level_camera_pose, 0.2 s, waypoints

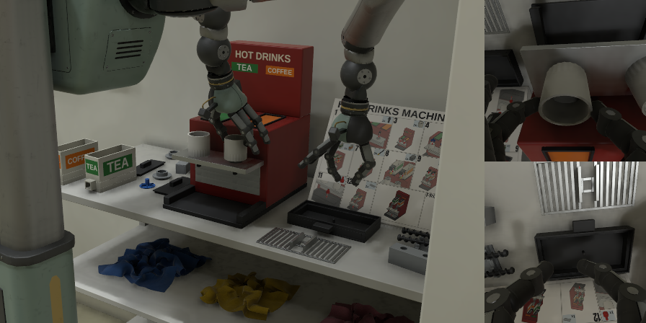R 242 428 1251, -4 100 1, -84 -4 54, 25, tips 0 -22 145, 23 103 129, 0 21 146, -23 103 129. L -11 375 1376, 21 94 27, -77 0 63, 49, tips 0 34 145, 23 -78 145, 0 -32 146, -23 -77 145. Base. Camera 576, 0 30 95, 100 -2 0
R561607563496600501416496554025t500500500i500500500m500500500r500500500 L497594594521594527423500563049t500500500i500500500m500500500r500500500 B500500500

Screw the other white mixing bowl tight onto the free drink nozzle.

R560607563496600500415497553025 L497594594528594519445499584035t500484496m500524493 B500499500
